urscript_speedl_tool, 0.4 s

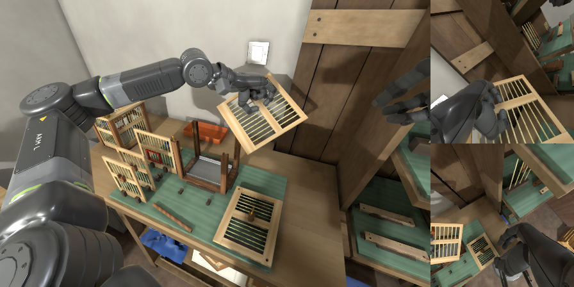R 257 126 242, -59 77 26, 81 58 11, 24, tips 15 27 124, 23 66 125, 6 66 125, -10 40 66, -21 39 60. L 130 247 471, 43 90 12, -85 44 -30, 6, tips 16 -33 106, 18 -64 108, 6 -45 63, -10 -43 56, -22 -42 51. Base. Head 37 37. Camera 1416, -1 62 78, 100 2 0

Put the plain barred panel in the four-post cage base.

speedl(in_tool([0.000, -0.001, -0.001, 0.01, 0.01, 0.01]), a=5) # right
rq_move(191) # right
set_thumb([0.000, 0.000, 0.000]) # right
set_index([0.000, 0.000, 0.000]) # right
set_middle([0.000, 0.000, 0.000]) # right
set_ring([0.000, 0.000, 0.000]) # right
set_little([0.000, 0.000, 0.000]) # right
speedl(in_tool([0.132, 0.004, -0.009, 0.25, 0.18, 0.43]), a=5) # left
rq_move(255) # left
set_thumb([0.003, 0.001, -0.001]) # left
set_index([0.000, 0.000, 0.000]) # left
set_middle([0.000, 0.000, 0.000]) # left
set_ring([0.000, 0.000, 0.000]) # left
set_little([0.000, 0.000, 0.000]) # left
set_base([0.000, 0.000, 0.000])
set_head([0.00, 0.00])
